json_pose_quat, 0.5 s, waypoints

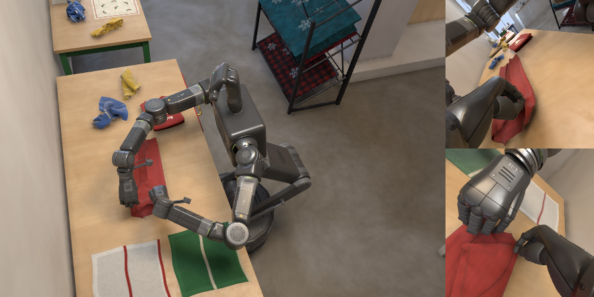R 558 166 845, -1 -16 -99, 9 98 -16, 0, tips 14 59 120, 24 51 121, 3 54 124, -13 55 122, -28 56 109. L 438 192 833, -1 -18 -98, 4 98 -18, 0, tips 15 -50 120, 21 -58 126, 3 -53 124, -12 -49 122, -28 -51 110. Base. Camera 553 1123 2383, -23 -58 -78, -95 30 6
{"right": {"position": [0.558, 0.166, 0.845], "rotation": [0.003, -0.046, -0.996, 0.079], "gripper": 0.000, "thumb": [0.014, 0.059, 0.120], "index": [0.024, 0.051, 0.121], "middle": [0.003, 0.054, 0.124], "ring": [-0.013, 0.055, 0.122], "little": [-0.028, 0.056, 0.109]}, "left": {"position": [0.438, 0.192, 0.833], "rotation": [0.001, -0.018, -0.996, 0.092], "gripper": 0.000, "thumb": [0.015, -0.050, 0.120], "index": [0.021, -0.058, 0.126], "middle": [0.003, -0.053, 0.124], "ring": [-0.012, -0.049, 0.122], "little": [-0.028, -0.051, 0.110]}, "base": [0.000, 0.000, 0.000]}

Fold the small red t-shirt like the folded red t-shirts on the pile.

{"right": {"position": [0.558, 0.171, 0.840], "rotation": [0.004, -0.044, -0.998, 0.054], "gripper": 0.014, "thumb": [0.011, 0.031, 0.126], "index": [0.026, 0.063, 0.123], "middle": [0.003, 0.063, 0.125], "ring": [-0.013, 0.062, 0.122], "little": [-0.028, 0.065, 0.109]}, "left": {"position": [0.438, 0.209, 0.807], "rotation": [0.002, -0.018, -0.995, 0.100], "thumb": [0.019, -0.073, 0.106], "index": [0.020, -0.036, 0.116], "middle": [0.004, -0.045, 0.120], "ring": [-0.012, -0.050, 0.122], "little": [-0.027, -0.051, 0.110]}}
